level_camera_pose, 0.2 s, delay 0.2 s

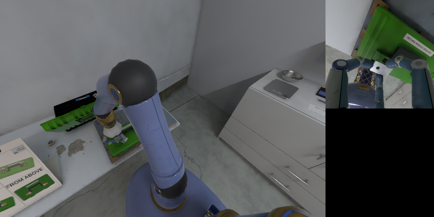R -251 627 348, 0 100 0, 80 0 60, 31, tips 0 -24 132, 21 11 132, -20 11 132. Base. Camera 724, 0 73 68, 100 0 0
R437657337500600500580500560031t500500500i500500500m500500500 B500500500

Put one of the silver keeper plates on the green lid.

R436660337502600501580498560016t500501500i494499497m506498497
